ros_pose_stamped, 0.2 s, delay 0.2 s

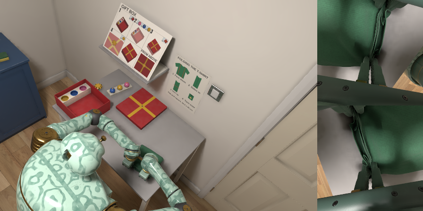R 443 -119 799, 9 2 -100, 98 19 9, 8. L 422 -10 800, 8 1 -100, -98 -18 -8, 6. Base. Camera -43 -380 2097, 54 34 -77, 68 -72 16
right_pose: {position: {x: 0.4428, y: -0.1195, z: 0.7989}, orientation: {x: 0.636, y: 0.770, z: 0.036, w: 0.030}}
right_gripper: {position: 0.0079}
left_pose: {position: {x: 0.4216, y: -0.0097, z: 0.7997}, orientation: {x: -0.768, y: 0.640, z: -0.029, w: 0.030}}
left_gripper: {position: 0.0064}
base: {forward: 0.0000, left: 0.0000, turn_left: 0.000}

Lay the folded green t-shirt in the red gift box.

right_pose: {position: {x: 0.4459, y: -0.1198, z: 0.8102}, orientation: {x: 0.636, y: 0.771, z: 0.026, w: 0.019}}
right_gripper: {position: 0.0078}
left_pose: {position: {x: 0.4257, y: -0.0076, z: 0.8095}, orientation: {x: -0.768, y: 0.640, z: -0.018, w: 0.026}}
left_gripper: {position: 0.0042}
base: {forward: 0.0001, left: 0.0000, turn_left: 0.000}
